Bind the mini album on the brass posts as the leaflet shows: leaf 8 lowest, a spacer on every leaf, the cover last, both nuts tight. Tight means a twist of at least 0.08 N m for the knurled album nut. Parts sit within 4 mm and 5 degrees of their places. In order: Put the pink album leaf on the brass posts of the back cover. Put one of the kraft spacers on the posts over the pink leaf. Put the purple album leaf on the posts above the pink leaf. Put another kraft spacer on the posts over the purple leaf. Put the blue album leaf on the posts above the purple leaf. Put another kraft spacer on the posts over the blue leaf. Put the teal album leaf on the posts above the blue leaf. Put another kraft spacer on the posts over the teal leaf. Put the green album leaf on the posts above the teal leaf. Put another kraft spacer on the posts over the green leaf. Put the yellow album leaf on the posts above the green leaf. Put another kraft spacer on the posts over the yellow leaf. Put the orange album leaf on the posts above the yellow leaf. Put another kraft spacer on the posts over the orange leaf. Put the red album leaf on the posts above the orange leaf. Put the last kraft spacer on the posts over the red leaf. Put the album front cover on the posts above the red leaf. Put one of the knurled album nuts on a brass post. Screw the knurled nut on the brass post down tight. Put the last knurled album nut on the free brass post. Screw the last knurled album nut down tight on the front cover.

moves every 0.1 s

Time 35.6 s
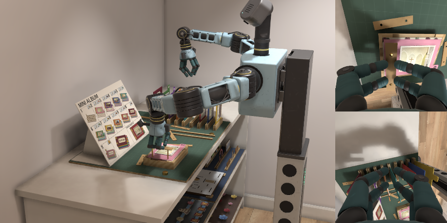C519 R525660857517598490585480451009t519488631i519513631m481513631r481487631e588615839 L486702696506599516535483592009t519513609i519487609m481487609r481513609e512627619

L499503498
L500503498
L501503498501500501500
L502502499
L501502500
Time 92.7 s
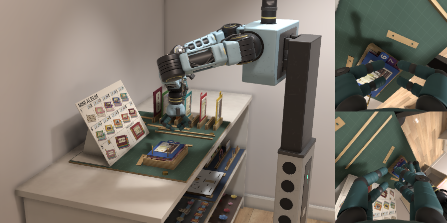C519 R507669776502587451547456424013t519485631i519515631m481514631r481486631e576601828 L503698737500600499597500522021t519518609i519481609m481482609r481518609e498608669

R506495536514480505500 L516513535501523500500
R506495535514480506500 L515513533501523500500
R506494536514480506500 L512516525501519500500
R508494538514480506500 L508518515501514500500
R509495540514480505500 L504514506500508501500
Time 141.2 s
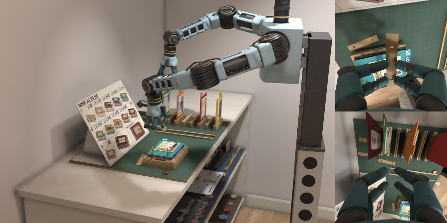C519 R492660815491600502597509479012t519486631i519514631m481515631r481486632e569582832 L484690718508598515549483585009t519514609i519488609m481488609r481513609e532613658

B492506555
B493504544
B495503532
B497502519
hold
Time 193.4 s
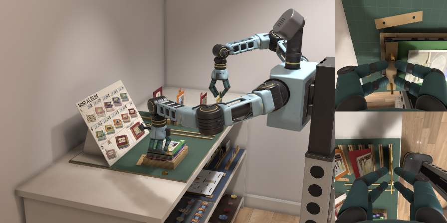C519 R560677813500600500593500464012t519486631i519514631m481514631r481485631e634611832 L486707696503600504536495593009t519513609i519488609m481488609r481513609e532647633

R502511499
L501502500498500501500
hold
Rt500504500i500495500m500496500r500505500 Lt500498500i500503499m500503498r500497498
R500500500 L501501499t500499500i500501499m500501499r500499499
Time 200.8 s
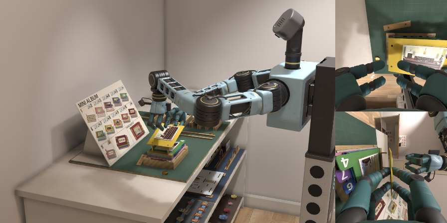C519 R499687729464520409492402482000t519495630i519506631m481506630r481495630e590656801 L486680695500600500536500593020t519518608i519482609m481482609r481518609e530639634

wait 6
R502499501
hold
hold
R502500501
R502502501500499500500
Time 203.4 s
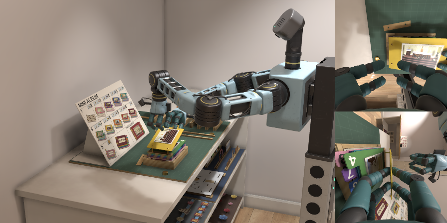C519 R498691730466521409492402480000t519494630i519506630m481506630r481495630e589657798 L486681695500600500536500593020t519518608i519482609m481482609r481518609e530639634

R504500500
R503500501501500500500
R501500502
R501500501
R503500501501500500500
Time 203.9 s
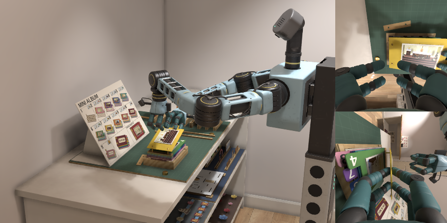C519 R498691730466523409492403479000t519494630i519506630m481506630r481495630e589657798 L486681695500600500536500593020t519518608i519482609m481482609r481518609e530639634

hold
R501500501
R501501500501500499500
R501502499
R502505499
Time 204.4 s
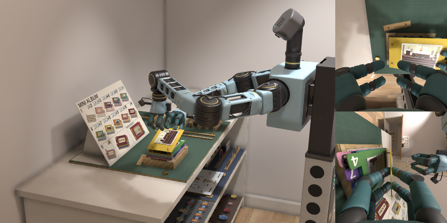C519 R498692729466524409491403478000t519494630i519506630m481506630r481495630e589657798 L486681695500600500536500593020t519518608i519482609m481482609r481518609e530639634

R502507500
hold
hold
R502500500
hold
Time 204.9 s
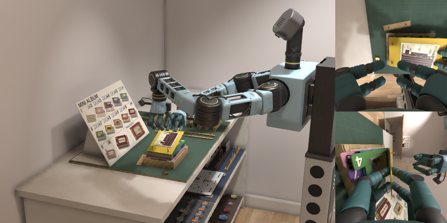C519 R498694729466524409491403477000t519494630i519506630m481506630r481495630e589658797 L486681695500600500536500593020t519518608i519482609m481482609r481518609e530639634

hold
hold
R502501500504500499500t500512494i500479488m500480488r500520488
R502503500508500497500t500501500i500501500m500499500r500499500
R502504501512500496500t500498500i500502500m500502500r500498500
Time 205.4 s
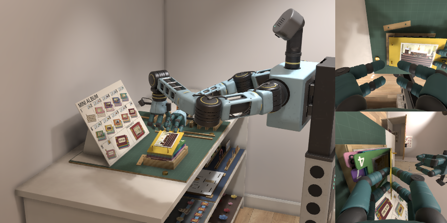C519 R499695730466530411489405472000t519493631i519507631m481507630r481493631e589657797 L486680695500600500536500593020t519518608i519482609m481482609r481518609e530639634

R502504503512500496500t500496500i500504500m500504500r500496500
R504505507509500497500e497485502
R506505512
R508505517
R509503520
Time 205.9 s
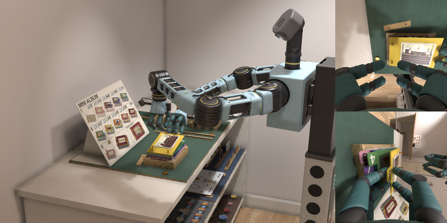C519 R500698734467539414486408463005t519489630i519510631m481510630r481490631e588651800 L486681695500600500536500593020t519518608i519482609m481482609r481518609e530639634

R510497523502500499500
R511491523504500498500
R509485518508500497500
R506481512510499496500
R504478507512499496500t500499500i500502500m500501500r500499500
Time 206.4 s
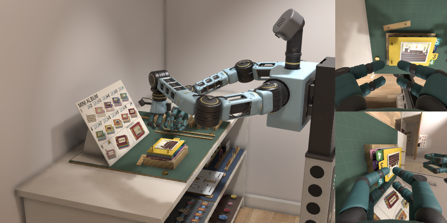C519 R503693741469548418482412455005t519489630i519510631m481510630r481489631e591645806 L486680695500600500536500593020t519518608i519482609m481482609r481518609e530639634

R503479504512500496500r500498500
R503485502509500497500m500502500
R502492501t500499500m500502500
Rt500499501m500501501
hold
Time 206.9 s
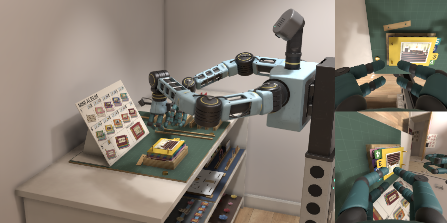C519 R503689742471557423480418447008t519488631i519512631m481512631r481488631e590636806 L486681695500600500536500593020t519518608i519482609m481482609r481518609e530639634

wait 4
R502499500
hold
hold
R505487504502497501500t500498500i500502500m500502500r500498500 L500497488
R509476508504494501500 L498494475
R520469511508490503500i500502500 L496491459
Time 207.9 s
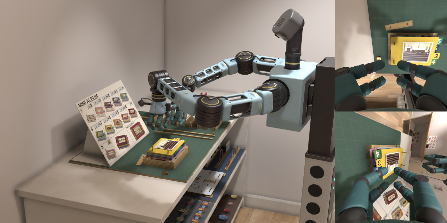C519 R504686743473558423482419445011t519486631i519513631m481513631r481486631e591633807 L485680692500600500536500593020t519518608i519482609m481482609r481518609e532639632

R530471511511486504500 L495489448
R538473511513483505500 L494488442
R541476511513481505500 L494488440
R542478512513481504500 L494488442
R543480514514481504500 L495489446
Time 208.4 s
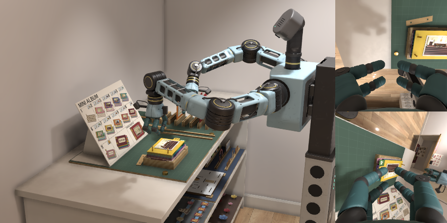C519 R519675748485570430501429429013t519486631i519514631m481514631r481486631e598620812 L482675668500600500536500593020t519518608i519482609m481482609r481518609e540637621

R544483517514481504500 L496491457
R545486521514481505500 L497493469
R546489526514481505500 L499496483
R547491530514481504500
R547493532514481504500 L501499498
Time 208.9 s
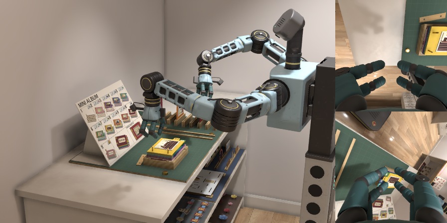C519 R538670757496582443526446420013t519486631i519514631m481514631r481486631e609609819 L480673655500600500536500593020t519518608i519482609m481482609r481518609e544637617

R547494533514481504500e531482512
R548495533514481504500
R548495533514481504500
R549495533515481504500
R548495533515481504500
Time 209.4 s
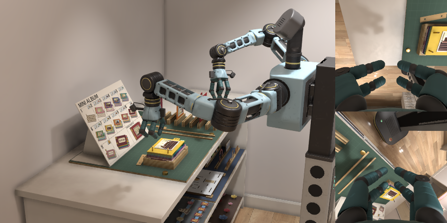C519 R558668771503592461551465421013t519486631i519514631m481514631r481486631e625603825 L480673655500600500536500593020t519518608i519482609m481482609r481518609e544637617

R548495533515481504500
R548496534514482504500
R548496537514482504500
R548497542514482504500
R546499547513483503500
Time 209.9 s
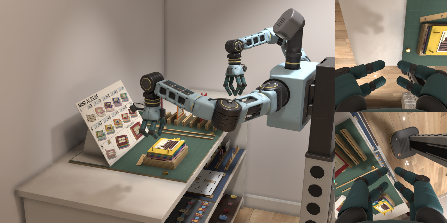C519 R578666787503598481572485433013t519486631i519514631m481514631r481486631e645605830 L480673655500600500536500593020t519518608i519482609m481482609r481518609e544637617

R542500552512485503500
R536502556510487502500
R531503558509489502500e541545510
R527504557507491501500
R523504553507494500500
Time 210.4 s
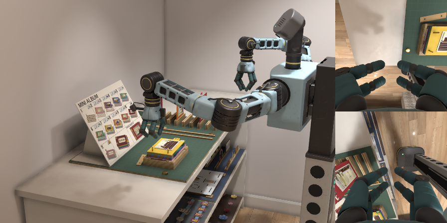C519 R592666810500600495584497446013t519486631i519514631m481514631r481486631e665621835 L480673655500600500536500593020t519518608i519482609m481482609r481518609e544637617

R518504542506495500500
R513503530
R508502517
hold
R502500502
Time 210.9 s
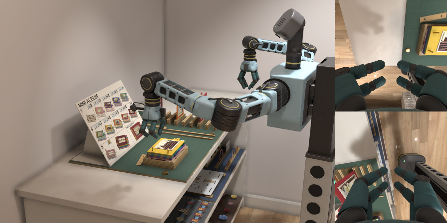C519 R597668822500600499587500450013t519486631i519514631m481514631r481486631e671629835 L480673655500600500536500593020t519518608i519482609m481482609r481518609e544637617

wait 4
R501500500
hold
hold
B500500498
B502500492
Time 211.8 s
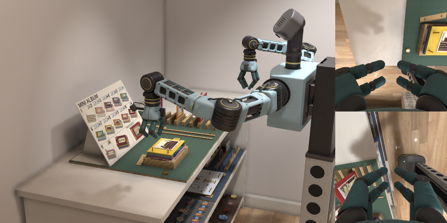C519 R598668822500600500586500450013t519486631i519514631m481514631r481486631e672629835 L480673655500600500536500593020t519518608i519482609m481482609r481518609e544637617

B504500483
R500500501 L501499501 B506500473
B507500464
B509499456
B511499448
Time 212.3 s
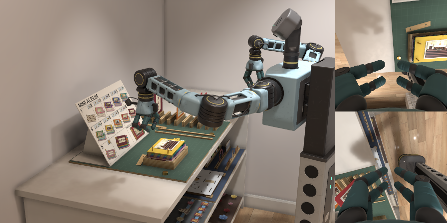C519 R607668828500600500581500441013t519486631i519514631m481514631r481486631e682628832 L472673674500600500546500589020t519518608i519482609m481482609r481518609e531637630

R502500500 B512499440
B513499434
B515499429
B516499425
B516499421
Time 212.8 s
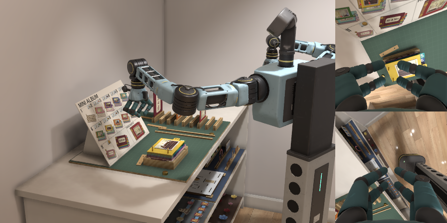C519 R631668835500600500563500423013t519486631i519514631m481514631r481486631e705628821 L463673720500600500567500575020t519518608i519482609m481482609r481518609e509637662

B516499419
B517499417
B517499417
B517499418
B517499421
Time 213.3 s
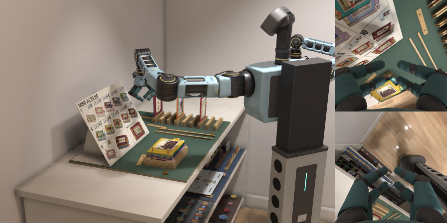C519 R662668836500600500537500407013t519486631i519514631m481514631r481486631e728629800 L466673778500600500586500551020t519518608i519482609m481482609r481518609e493637708

B516499423
B515499427
B514499432
B513499439
B511499446
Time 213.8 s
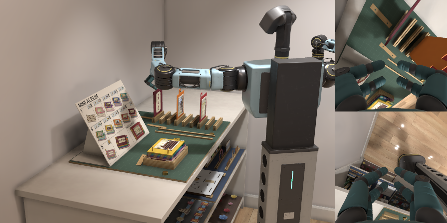C519 R688668830500600500511500401013t519486631i519514631m481514631r481486631e742629777 L484673824500600500596500527020t519518608i519482609m481482609r481518609e491637750

B510499453
B508500461
B506500470
B504500479
B503500488
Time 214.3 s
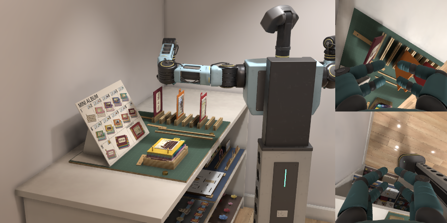C519 R700668824500600500498500400013t519486631i519514631m481514631r481486631e746629765 L497673846500600500599500514020t519518608i519482609m481482609r481518609e494637771

hold
hold
hold
hold
hold
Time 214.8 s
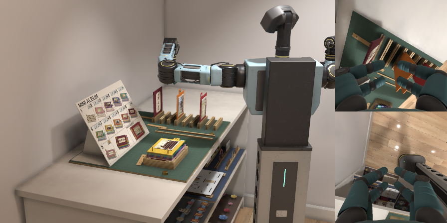C519 R700668823500600500497500400013t519486631i519514631m481514631r481486631e747628764 L498673847500600500599500513020t519518608i519482609m481482609r481518609e495637773

L493497502500493500500
L484494506500485500500
L474495513500480500500
L467499520500478500500
L461505530500477500500
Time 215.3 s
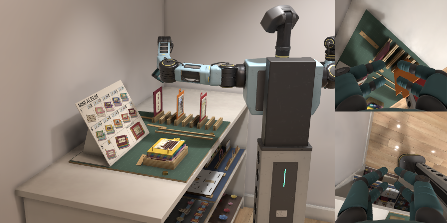C519 R700668823500600500497500400013t519486631i519514631m481514631r481486631e747628764 L489672852501600499594499535020t519518608i519482609m481482609r481518609e496637777

L456511537501476501500
L456518533501476501500
L458525523501475502500
L463532506501475502500
L468538490501475503500
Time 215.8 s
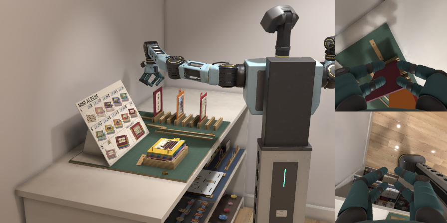C519 R701668824500600500497500400013t519486631i519514631m481514631r481486631e747629764 L471682863502600499575499566020t519518608i519482609m481482609r481518609e504637795

L473544476501476502500
L477548467500476502500
L482551467500478501500
L487550472500481501500
L492543482501487500500
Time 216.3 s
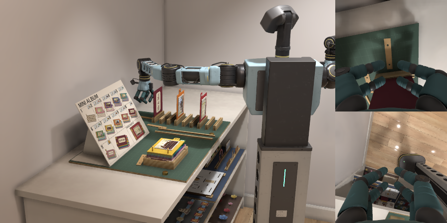C519 R700668823500600500497500400013t519486631i519514631m481514631r481486631e747629764 L463703851500600499550501587020t519518608i519481609m481482609r481518609e499644784

L497533490501492500500
L499520496
hold
hold
L501499499
hold
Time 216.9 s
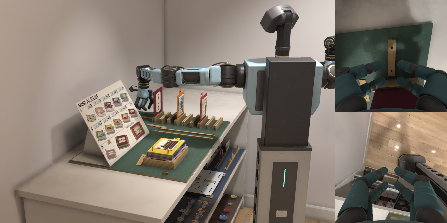C519 R700668823500600500497500400013t519486631i519514631m481514631r481486631e747628764 L462710850500600500546500589020t519518608i519481609m481482609r481518609e499646783

hold
hold
L501512499
L502524500
L502531499
L501528500
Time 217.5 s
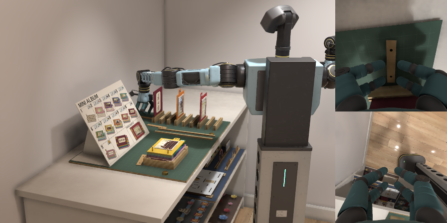C519 R700668823500600500497500400013t519486631i519514631m481514631r481486631e747628764 L462718850500600500546500589020t519518608i519481609m481482609r481518609e499648784

L500521499
L501513499
L501506499
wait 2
Lr500501500
hold
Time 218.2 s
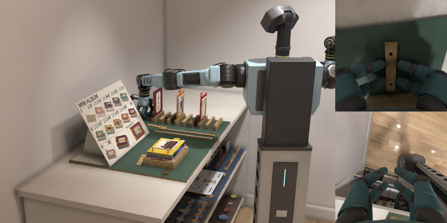C519 R700668823500600500497500400013t519486631i519514631m481514631r481486631e747628764 L462722850500600500546500589020t519518608i519482609m481482609r481518609e501650785

hold
Lt500497501i500503501m500503501r500497501
Lt500496501i500504501m500504501r500496501
Lt500495500i500505500m500505500r500495500
L500501499t500495500i500505500m500505500r500495500
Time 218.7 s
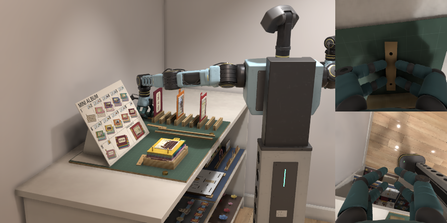C519 R701668823500600500497500400013t519486631i519514631m481514631r481486631e747628764 L462722850500600500546500589012t519514609i519485609m481485609r481515609e500650785

Lt500495500i500505500m500505500r500495500
Lt500500499i500501500m500501500r500499500
Lt500498498i500503498m500503498r500497498
Lt500497498i500504497m500504497r500496497
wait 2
L500497499
L500492499
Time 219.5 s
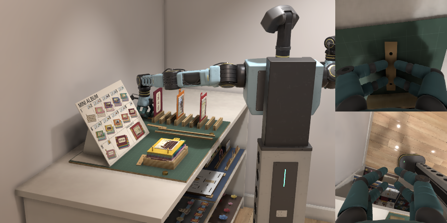C519 R701668823500600500497500400013t519486631i519514631m481514631r481486631e747628764 L462722850500600500546500589009t519512609i519487609m481487609r481513609e500650785

L500483499
L501472500500501500500
L505459505500504499500
L507447509500506499500
L509439513500508499500
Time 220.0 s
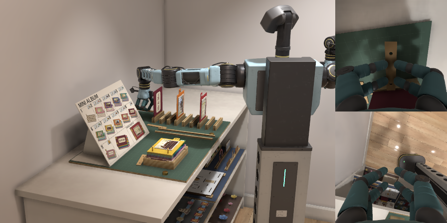C519 R700668823500600500497500400013t519486631i519514631m481514631r481486631e747628764 L463709851500600500549500587009t519512609i519487609m481487609r481513609e499646784

L510435514500509499500
L511433515500509499500
L512432515500509498500
L518434514501511498500
L526437513501513498500
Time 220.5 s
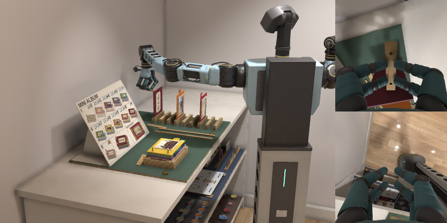C519 R700668823500600500497500400013t519486631i519514631m481514631r481486631e747628764 L468682858502600501560498580009t519512609i519487609m481487609r481513609e502638790

L539448510501516498500
L551460507501519498500
L562476503501520498500e495498491
L567488499501520497500e493502488
L570498497500520496500e495503491
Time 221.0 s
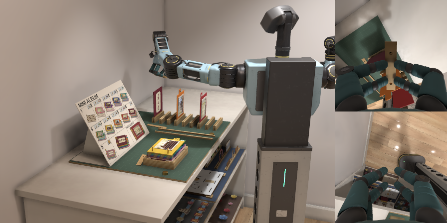C519 R700668823500600500497500400013t519486631i519514631m481514631r481486631e747629764 L489666861504600502579495562009t519512609i519487609m481487609r481513609e501635789

L571502495500520496500
L572504495500520496500
L572504495501520496500
L572504496501520496500
L571504496501520495500
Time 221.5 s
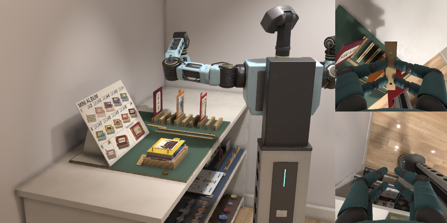C519 R700668823500600500497500400013t519486631i519514631m481514631r481486631e747629764 L519667860508600502593492536009t519512609i519487609m481487609r481513609e500637787

L571504496500520495500
L571504496500520496500
L571501497501520496500r500497499
L571498498501519496500
L571492501501518496500
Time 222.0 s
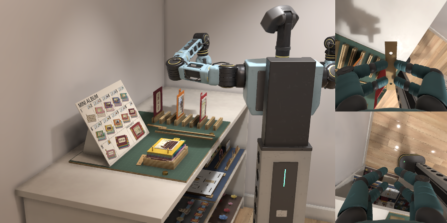C519 R701668823500600500497500400013t519486631i519514631m481514631r481486631e747629764 L548668858513599500599487508009t519512609i519487609m481487609r481513609e505639796

L569487504501517497500e529495536
L564483507501515497500e533491534
L556481508501513497500e531486530
L543484506501510498500e526486522
L530487504501507498500e519487515
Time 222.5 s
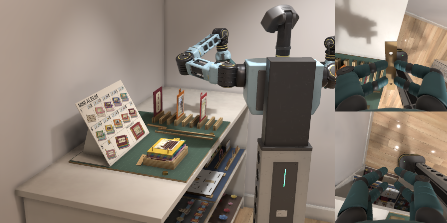C519 R701668824500600500497500400013t519486631i519514631m481514631r481486631e747628764 L574662861516599497598484487009t519512609i519487609m481487609r481513609e518635809

L516494502501504499500e511492508
hold
L501499499
hold
hold
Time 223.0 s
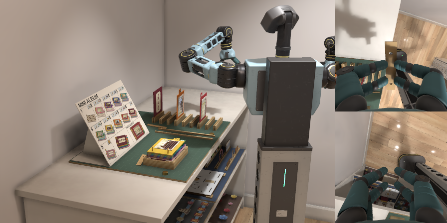C519 R701668823500600500497500400013t519486631i519514631m481514631r481486631e747629764 L579660862516599497597483483009t519512609i519487609m481487609r481513609e520633811

hold
hold
L499500499
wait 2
B500500502
B499501507
B497502514
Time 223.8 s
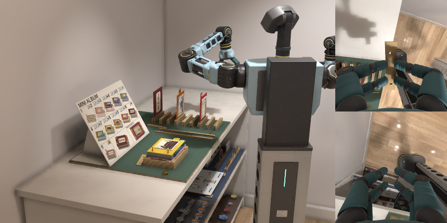C519 R700668824500600500499500400013t519486631i519514631m481514631r481486631e746629765 L577660861516599498597483484009t519512609i519487609m481487609r481513609e520633810

B495503522
B493503530
B491504537
B490505544
B489506550
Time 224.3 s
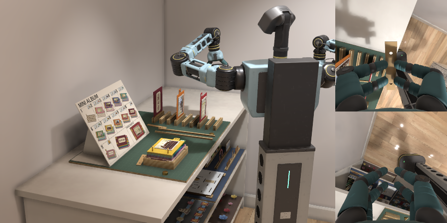C519 R685668830500600500512500401013t519486631i519514631m481514631r481486631e740629776 L559660850517599500599483497009t519512609i519487609m481487609r481513609e510633793

B488506557
B486507562
B485507567
B484508572
B483508576
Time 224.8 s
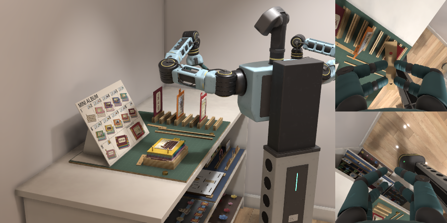C519 R657668835500600500536500407013t519486631i519514631m481514631r481486631e724629795 L529660823516599504596483522009t519512609i519487609m481487609r481513609e496633758

B482508579
B481508582
B481509584
B481509584
B481509585
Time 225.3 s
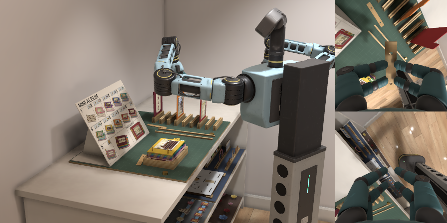C519 R621668831500600500563500422013t519486631i519514631m481514631r481486631e698629814 L503660781514599509585483550009t519512609i519487609m481487609r481513609e491633710

B481509585
B481509584
B482508581
B482508579
B483508576
